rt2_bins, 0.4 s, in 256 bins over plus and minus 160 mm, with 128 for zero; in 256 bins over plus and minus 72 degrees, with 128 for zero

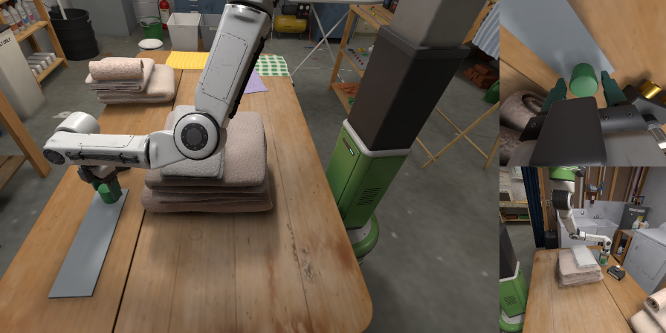R 777 36 50, 0 0 -100, 82 -58 0, 68. Base. Camera 464 635 693, -15 -71 -69, -99 16 5

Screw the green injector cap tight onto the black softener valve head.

0 128 128 127 128 128 128 144 128 128 128
